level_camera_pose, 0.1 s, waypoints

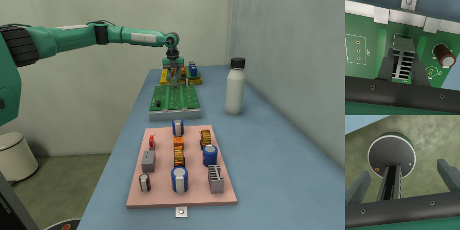R -322 96 180, 0 100 0, -18 0 -98, 110. L -11 310 996, 0 100 0, 100 0 0, 25. Base. Camera 380, -3 47 88, 100 7 0
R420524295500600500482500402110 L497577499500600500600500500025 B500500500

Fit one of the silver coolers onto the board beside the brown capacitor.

L497580499500600501600500499000
